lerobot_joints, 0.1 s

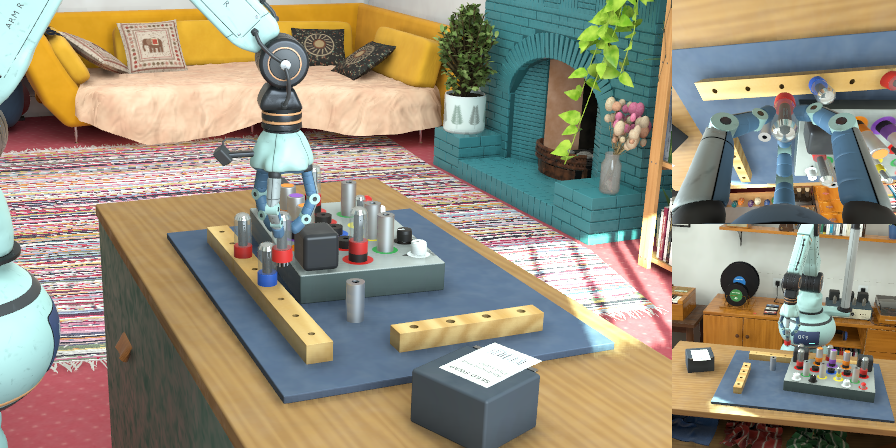R joints 12 19 112 1 44 -67, 432 -94 160, 0 -1 -100, 58 81 0, 23, tips 0 -19 146, 18 10 146, -16 10 146. Torso joints 311. Base. Camera -72 -1504 646, 37 88 -31, 92 -38 1
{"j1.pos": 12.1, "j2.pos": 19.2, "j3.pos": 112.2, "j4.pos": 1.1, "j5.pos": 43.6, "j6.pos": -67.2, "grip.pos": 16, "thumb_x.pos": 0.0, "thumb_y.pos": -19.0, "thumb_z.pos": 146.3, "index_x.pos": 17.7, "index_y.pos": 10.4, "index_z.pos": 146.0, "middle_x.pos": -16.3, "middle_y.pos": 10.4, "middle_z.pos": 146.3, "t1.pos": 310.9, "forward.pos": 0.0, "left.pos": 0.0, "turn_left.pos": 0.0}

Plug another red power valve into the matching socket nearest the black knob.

{"j1.pos": 8.6, "j2.pos": 18.7, "j3.pos": 105.7, "j4.pos": 0.6, "j5.pos": 50.5, "j6.pos": -63.4, "grip.pos": 6, "thumb_x.pos": 0.0, "thumb_y.pos": 8.0, "thumb_z.pos": 129.7, "index_x.pos": -14.8, "index_y.pos": -8.6, "index_z.pos": 121.0, "middle_x.pos": 17.2, "middle_y.pos": -10.1, "middle_z.pos": 120.3, "t1.pos": 310.8, "forward.pos": 0.0, "left.pos": 0.0, "turn_left.pos": 0.0}
